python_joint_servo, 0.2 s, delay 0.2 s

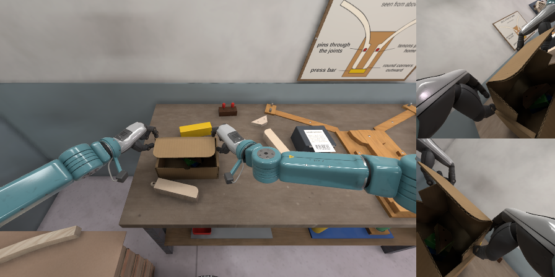R joints 67 35 -95 104 -16 -43 94, 547 -28 914, 47 31 -83, 75 36 56, 20, tips 17 22 125, 15 73 126, 7 43 74. L joints 32 53 -47 109 20 -20 40, 543 187 925, 46 -32 -83, -74 37 -55, 8, tips 16 -31 122, 16 -64 124, 7 -43 71. Torso joints 329. Base. Head 0 48. Camera 140 0 1383, 67 0 -74, 0 -100 0
right.servo_j([1.171, 0.609, -1.657, 1.821, -0.287, -0.749, 1.643])
right.gripper.move(0.020)
right.move_thumb(0.017, 0.022, 0.125)
right.move_index(0.015, 0.073, 0.126)
right.move_middle(0.007, 0.043, 0.074)
left.servo_j([0.555, 0.930, -0.820, 1.895, 0.345, -0.349, 0.705])
left.gripper.move(0.008)
left.move_thumb(0.016, -0.031, 0.122)
left.move_index(0.016, -0.064, 0.124)
left.move_middle(0.007, -0.043, 0.071)
torso.move(0.329)
base.move(0.000, 0.000, 0.000)
head.move(0.002, 0.838)

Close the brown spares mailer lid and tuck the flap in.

right.servo_j([1.172, 0.610, -1.657, 1.821, -0.284, -0.750, 1.643])
right.gripper.move(0.019)
right.move_index(0.015, 0.070, 0.126)
right.move_middle(0.007, 0.043, 0.075)
left.servo_j([0.634, 0.941, -0.742, 2.146, 0.407, -0.741, 0.914])
left.gripper.move(0.020)
left.move_thumb(0.015, -0.022, 0.125)
left.move_index(0.015, -0.072, 0.126)
left.move_middle(0.007, -0.043, 0.073)
